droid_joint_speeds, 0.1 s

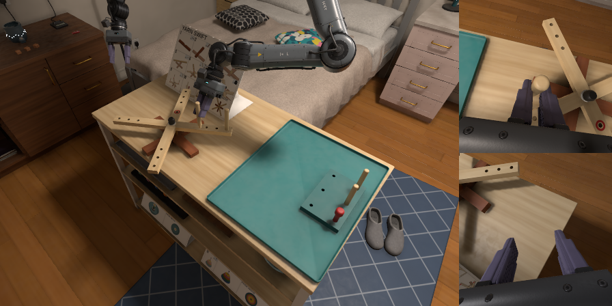R joints 38 88 -85 117 -11 -6 -116, 386 -362 186, 49 37 -79, 60 -80 0, 56. L joints 24 48 -70 123 -5 -75 -98, 417 155 187, 61 2 -79, 3 -100 -1, 15. Torso joints 590. Base. Camera 948 740 825, -52 -44 -74, -64 76 0

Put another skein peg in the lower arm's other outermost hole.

[0.01, -0.01, 0.01, -0.01, -0.01, 0.00, 0.00, 0.40, -0.11, -0.65, 0.53, -0.37, -0.78, 0.17, -0.27, 1.00, 0.000, 0.000, 0.000, 0.00]
